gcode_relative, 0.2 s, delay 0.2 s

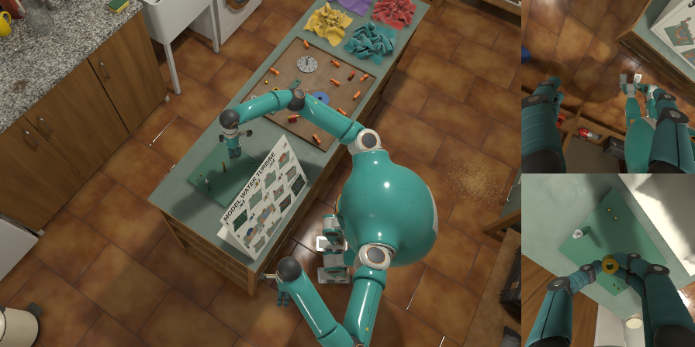R 610 -204 153, 0 0 -100, -31 95 0, 13, tips 0 -15 145, 12 15 147, -12 14 146. L 387 311 170, -1 0 -100, 0 -100 0, 126, tips 0 75 145, 12 -74 147, -12 -74 147. Base. Camera 487 526 1520, 0 -42 -91, -100 -6 2

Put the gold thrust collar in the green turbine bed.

T1 G91 G1 X8.2 Y6.9 Z-11.3 A0.0 B0.0 C0.0 S0.0
